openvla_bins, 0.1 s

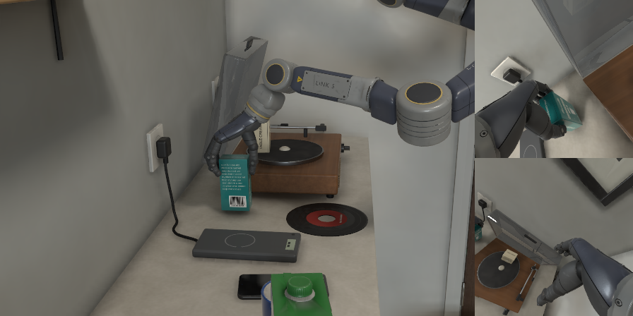R 158 -433 1481, 4 95 31, -98 -2 19, 96, tips 15 -12 123, 21 106 124, 4 106 125, -13 107 122, -28 104 102. L -7 23 1293, 4 95 31, 98 2 -19, 58, tips 15 -9 124, 21 -82 126, 4 -82 125, -12 -77 122, -28 -79 109. Camera 523, -4 -95 -31

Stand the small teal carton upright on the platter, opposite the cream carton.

128 128 128 128 128 128 255 128 128 128 128 128 128 128 128 128 128 128 128 128 128 128 129 112 123 128 128 128 115 128 128 128 128 128 128 128 128 128 128 128 128 128 128 128
